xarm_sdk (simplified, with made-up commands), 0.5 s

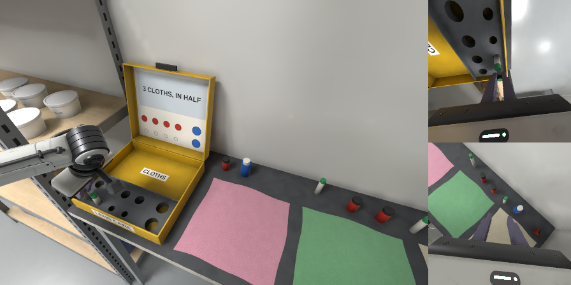R 345 -525 155, 40 12 -91, 28 -96 0, 44. L 482 388 67, 18 50 -85, -94 33 0, 14. Base. Head 3 41. Camera 154 4 550, 75 4 -66, 5 -100 0
right.set_servo_cartesian([344.6, -524.8, 155.4, -179.9, -24.8, 16.1])
right.set_gripper_position(292)
left.set_servo_cartesian([481.6, 388.4, 67.0, -179.9, 32.1, -109.3])
left.set_gripper_position(95)
base.move(0.0, 0.0, 0.0)
head.move(2.9, 41.3)

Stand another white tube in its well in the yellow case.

left.set_servo_cartesian([481.5, 388.2, 66.4, -179.9, 32.0, -109.3])
left.set_gripper_position(194)
